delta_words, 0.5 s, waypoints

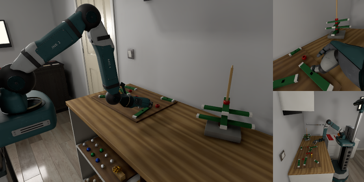R 37 425 902, 23 60 77, 96 0 -28, 24, tips 15 20 124, 15 74 126, 6 43 74. Base. Camera 1322, -1 35 94, 100 4 0

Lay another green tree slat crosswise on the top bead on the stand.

R left 21 down 7 away 14 tipaway 1 ccw 2 close 1t500500500i500500500m500500499 B500500500
